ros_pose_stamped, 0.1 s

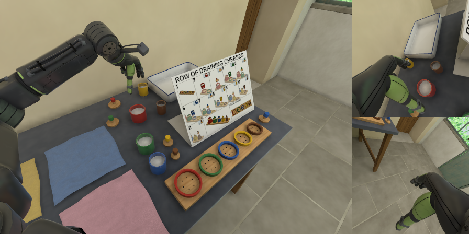R 156 -569 191, 0 0 -100, 100 0 0, 96, tips 15 -12 123, 21 106 124, 4 106 125, -13 107 122, -28 104 102. L 559 340 229, 0 -1 -100, -99 -13 0, 96, tips 15 12 123, 23 -106 124, 6 -106 125, -10 -40 66, -22 -39 60. Base. Head 18 45. Camera 97 25 576, 67 22 -71, 31 -95 0
right_pose: {position: {x: 0.1561, y: -0.5686, z: 0.1908}, orientation: {x: -0.707, y: -0.707, z: -0.001, w: 0.001}}
right_gripper: {position: 0.0960}
right_thumb: {thumb_x: 0.0149, thumb_y: -0.0120, thumb_z: 0.1231}
right_index: {index_x: 0.0211, index_y: 0.1056, index_z: 0.1242}
right_middle: {middle_x: 0.0039, middle_y: 0.1063, middle_z: 0.1253}
right_ring: {ring_x: -0.0126, ring_y: 0.1067, ring_z: 0.1216}
right_little: {little_x: -0.0282, little_y: 0.1043, little_z: 0.1022}
left_pose: {position: {x: 0.5593, y: 0.3397, z: 0.2288}, orientation: {x: 0.753, y: -0.658, z: 0.002, w: 0.002}}
left_gripper: {position: 0.0960}
left_thumb: {thumb_x: 0.0151, thumb_y: 0.0123, thumb_z: 0.1230}
left_index: {index_x: 0.0232, index_y: -0.1056, index_z: 0.1243}
left_middle: {middle_x: 0.0059, middle_y: -0.1062, middle_z: 0.1253}
left_ring: {ring_x: -0.0100, ring_y: -0.0399, ring_z: 0.0661}
left_little: {little_x: -0.0217, little_y: -0.0394, little_z: 0.0596}
base: {forward: 0.0000, left: 0.0000, turn_left: 0.000}
head: {pan: 0.315, tilt: 0.784}

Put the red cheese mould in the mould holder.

right_pose: {position: {x: 0.1561, y: -0.5685, z: 0.1908}, orientation: {x: -0.707, y: -0.707, z: 0.000, w: 0.001}}
left_pose: {position: {x: 0.5678, y: 0.3595, z: 0.1980}, orientation: {x: 0.757, y: -0.654, z: 0.005, w: -0.001}}
left_thumb: {thumb_x: 0.0151, thumb_y: 0.0120, thumb_z: 0.1231}
left_index: {index_x: 0.0226, index_y: -0.1057, index_z: 0.1242}
left_middle: {middle_x: 0.0055, middle_y: -0.1062, middle_z: 0.1253}
left_ring: {ring_x: -0.0103, ring_y: -0.0398, ring_z: 0.0664}
left_little: {little_x: -0.0210, little_y: -0.0389, little_z: 0.0598}
base: {forward: -0.0001, left: 0.0001, turn_left: 0.000}
head: {pan: 0.314, tilt: 0.784}
